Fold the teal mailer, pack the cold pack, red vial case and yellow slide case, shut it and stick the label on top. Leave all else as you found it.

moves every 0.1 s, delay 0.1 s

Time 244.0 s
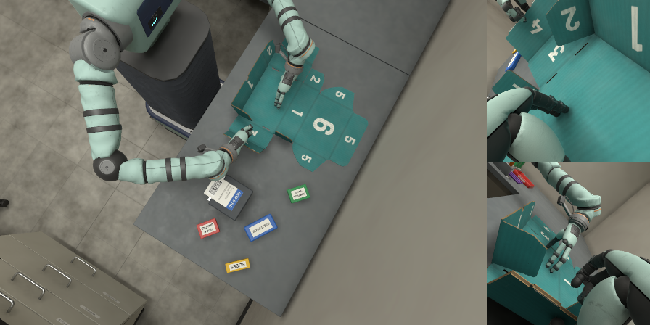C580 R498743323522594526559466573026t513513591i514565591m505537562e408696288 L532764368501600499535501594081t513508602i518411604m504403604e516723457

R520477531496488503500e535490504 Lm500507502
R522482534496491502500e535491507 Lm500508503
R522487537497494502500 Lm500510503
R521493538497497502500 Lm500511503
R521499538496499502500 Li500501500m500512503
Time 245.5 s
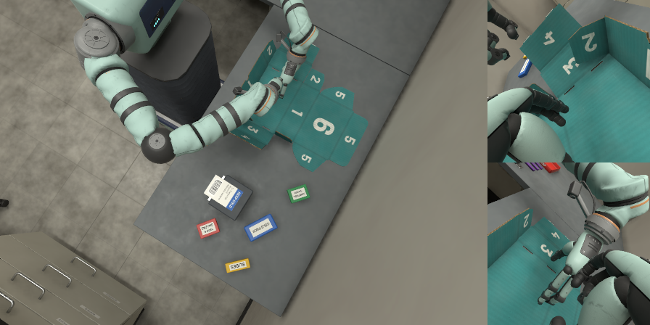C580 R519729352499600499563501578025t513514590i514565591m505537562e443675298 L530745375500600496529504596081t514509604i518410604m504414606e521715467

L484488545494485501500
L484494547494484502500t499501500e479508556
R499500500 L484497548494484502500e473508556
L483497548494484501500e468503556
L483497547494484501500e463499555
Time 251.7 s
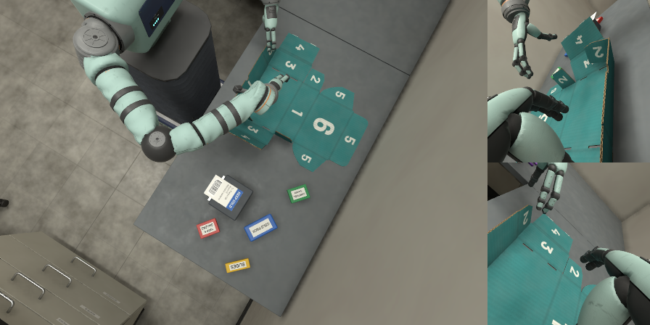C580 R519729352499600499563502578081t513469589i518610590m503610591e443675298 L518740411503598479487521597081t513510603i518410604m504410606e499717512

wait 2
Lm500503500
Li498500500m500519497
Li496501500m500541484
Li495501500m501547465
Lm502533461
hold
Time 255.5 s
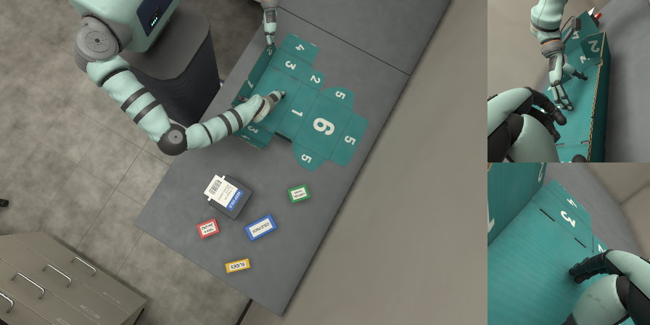C580 R523765358504600502571496570081t512489603i517590604m504589606e446698306 L519749410503598479486521597025t513487590i513434592m505463563e496722510

L519530488500505500500
Rt503505502m498503501 L527512481500509500500e520503476
L526499474500513500500t501500500e528498470
L518492470500517500500e531495467
L507490466500519500500
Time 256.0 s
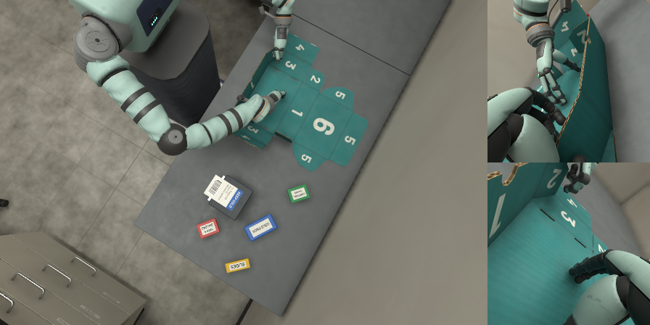C580 R523765358504600502571496570081t512489603i517590604m504589606e446698306 L529756399499598479506521598026t514487591i513434592m505463563e505724497

Rt503505502m498504501 L497492463500519500500
L485495465500518501500
R499514500 L475499470500516502500
R499514500498500503500t503505502 L469502479501514503500
L466505488501511503500
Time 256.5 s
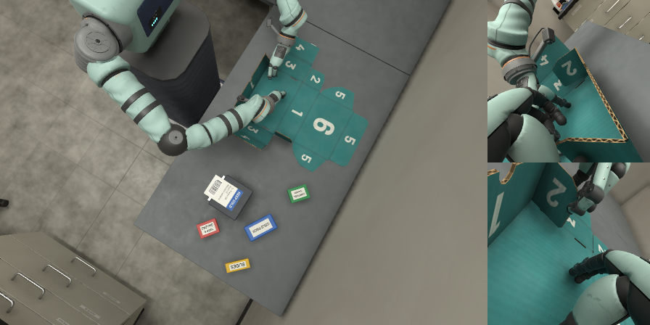C580 R523765358504600502571496570081t513489603i517590604m504589606e446698306 L518754382490598482537521591026t513487591i513434592m505463563e513724479

L469508496501508502500t500499500
Rm498505500 L478507501500505502500t500499500
Rt503506502 L504493502499501500500
L528478502499497498500
L537472509499496498500
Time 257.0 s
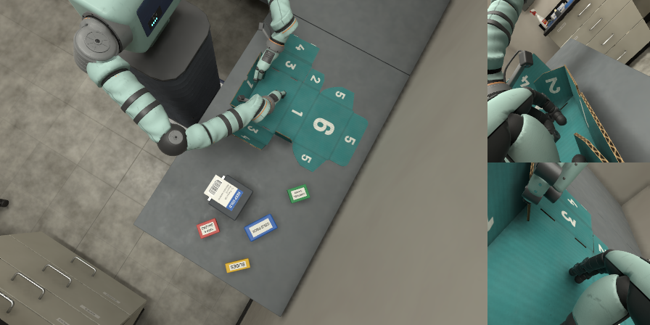C580 R522765357503600502571496570081t513489603i517590604m504590605e447698306 L515752382489598482542521588025t513486590i513434592m505463563e514723478

Rm497504500 L536474517499497498500e508483512
L541483518499496498500e505488510
L547493515500493499500t500501500
L550498513500492500500
L550499511500492500500
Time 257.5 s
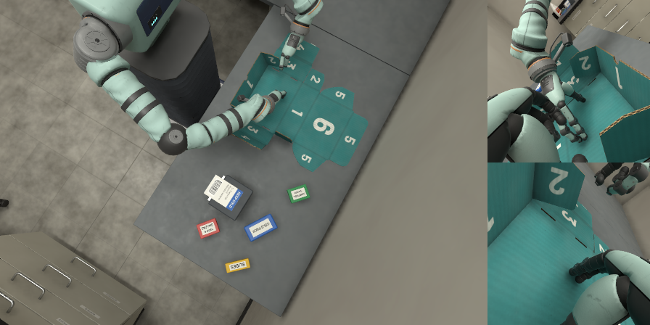C580 R522765358503600502571497570081t513489603i517590604m503590604e447698306 L538744390493598480534521592025t513487590i513434592m505463563e518716482

Rm497505501 L549504509500492500500
L548512506500493500500
Rt503506502 L543522500500495499500
L538531494
Rm497505501 L534537489
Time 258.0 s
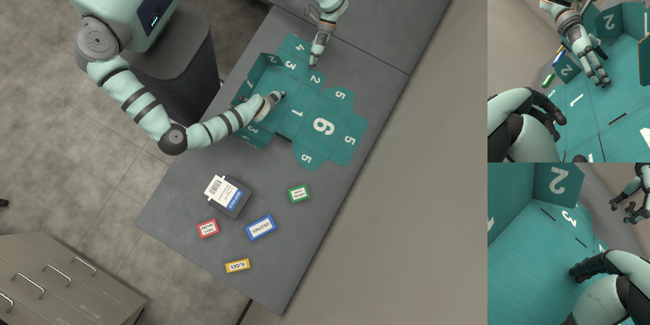C580 R522765358503600502571497570081t513489603i517590604m503590605e446698306 L562753392494598479524522595026t513487591i513434592m505463563e521715472

L529537488
L516524492
Rm497505501
hold
hold
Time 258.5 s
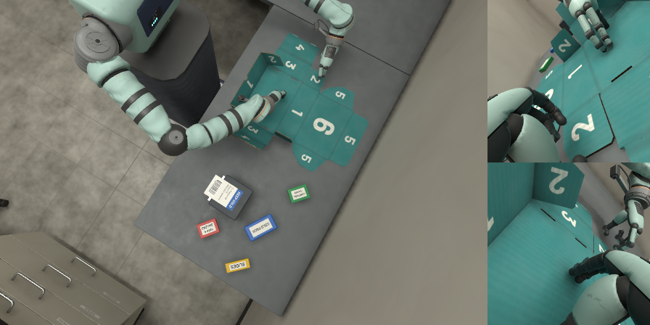C580 R522765358503600502571496570081t513489603i517590604m504590605e446698306 L569763388495598479524521595026t513487591i513434592m505463563e522715460

Rm497505501
hold
L502502500
hold
hold
hold
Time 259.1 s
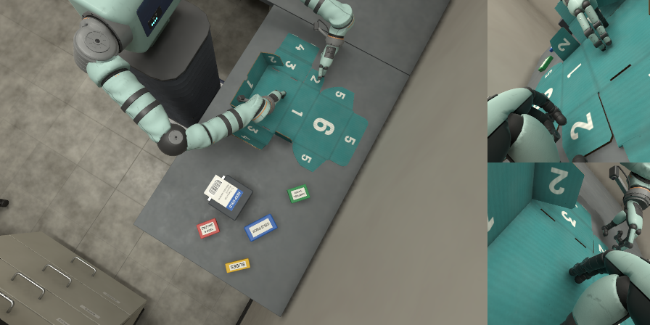C580 R522765358504600502571496570081t513489603i517590604m504590605e446698306 L569763388496598479524521595026t513487591i513434592m505463563e522715459

L500508498
Rt502506501 L498513495
L496509492
L496502491
L497497493
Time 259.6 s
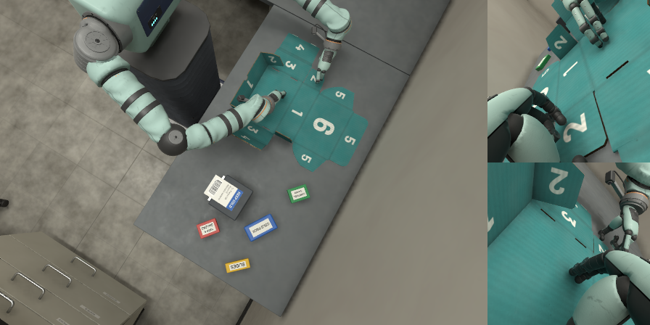C580 R522765357503600502571496570081t513489603i517590604m503590606e446698306 L568766386496598480524521595027t512488591i513434592m505463563e521716457

L498490494500500501500t501499500
Rt503506502 L498482493t502497499
Rm497506500 L496476490t503496499
L492475484t503495498
Rt503507502 L489476478t503494498
